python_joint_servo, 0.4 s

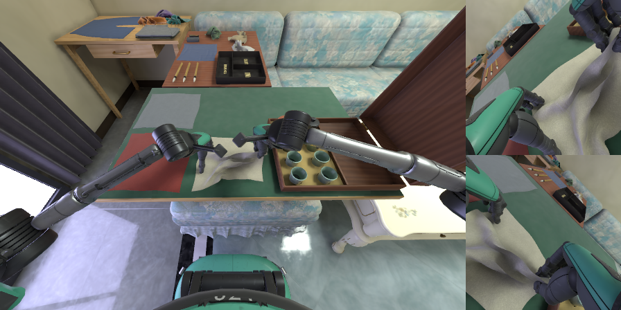R joints 69 48 -73 124 -146 77 -116, 486 -86 806, 0 0 -100, 98 17 0, 0, tips 15 30 124, 21 45 124, 5 46 125, -13 47 122, -27 49 109. L joints 42 42 -50 122 24 -79 48, 484 93 775, 1 -1 -100, -98 20 -1, 89, tips 15 6 124, 21 -98 127, 4 -100 125, -12 -98 122, -27 -92 108. Torso joints 183. Base. Head 0 42. Camera 168 0 1218, 59 0 -81, 0 -100 0
right.servo_j([1.199, 0.838, -1.272, 2.157, -2.540, 1.352, -2.033])
right.gripper.move(0.000)
right.move_thumb(0.015, 0.030, 0.124)
right.move_index(0.021, 0.045, 0.124)
right.move_middle(0.005, 0.046, 0.125)
right.move_ring(-0.013, 0.047, 0.122)
right.move_little(-0.027, 0.049, 0.109)
left.servo_j([0.741, 0.730, -0.876, 2.138, 0.421, -1.374, 0.840])
left.gripper.move(0.089)
left.move_thumb(0.015, 0.006, 0.124)
left.move_index(0.021, -0.098, 0.127)
left.move_middle(0.004, -0.100, 0.125)
left.move_ring(-0.012, -0.098, 0.122)
left.move_little(-0.027, -0.092, 0.108)
torso.move(0.183)
base.move(0.000, 0.000, 0.000)
head.move(-0.001, 0.734)

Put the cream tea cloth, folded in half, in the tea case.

right.servo_j([1.199, 0.837, -1.271, 2.156, -2.539, 1.352, -2.033])
right.move_thumb(0.016, 0.043, 0.120)
right.move_index(0.020, 0.040, 0.122)
right.move_middle(0.005, 0.043, 0.124)
right.move_little(-0.028, 0.049, 0.109)
left.servo_j([0.742, 0.728, -0.877, 2.134, 0.425, -1.375, 0.838])
left.gripper.move(0.083)
left.move_thumb(0.015, 0.000, 0.124)
left.move_index(0.021, -0.104, 0.125)
left.move_middle(0.004, -0.092, 0.125)
left.move_ring(-0.012, -0.092, 0.122)
left.move_little(-0.027, -0.085, 0.109)
head.move(0.001, 0.734)
